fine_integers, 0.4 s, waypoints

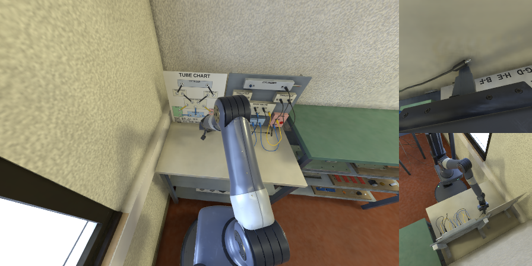R 681 175 780, 54 1 -84, -2 100 0, 0. Camera 19 163 1486, 66 7 -75, 11 -99 0
68084,17457,77980,-229,25675,66,0

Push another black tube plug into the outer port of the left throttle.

64098,16548,77887,-210,25691,113,1
